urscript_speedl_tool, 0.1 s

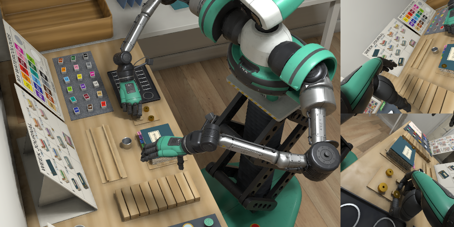R -122 1547 1579, 0 100 -4, 32 -4 -95, 14, tips 18 26 106, 17 68 108, 6 44 74, -10 40 66, -22 39 59. L -10 1347 1167, -21 98 8, 93 22 -29, 96, tips 15 12 123, 21 -106 124, 4 -106 125, -13 -107 122, -28 -104 102. Base. Camera 1553, 1 70 71, 100 -1 0

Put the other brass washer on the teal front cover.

speedl(in_tool([0.000, 0.000, 0.000, 0.00, 0.00, 0.00]), a=5) # right
rq_move(220) # right
set_thumb([0.000, 0.026, 0.000]) # right
set_index([0.000, -0.021, 0.000]) # right
set_middle([0.000, 0.000, 0.000]) # right
set_ring([0.000, 0.000, 0.000]) # right
set_little([0.000, 0.000, 0.000]) # right
speedl(in_tool([0.000, 0.000, 0.000, 0.00, 0.00, 0.00]), a=5) # left
rq_move(0) # left
set_thumb([0.000, 0.000, 0.000]) # left
set_index([0.000, 0.000, 0.000]) # left
set_middle([0.000, 0.000, 0.000]) # left
set_ring([0.000, 0.000, 0.000]) # left
set_little([0.000, 0.000, 0.000]) # left
set_base([0.000, 0.000, 0.00])
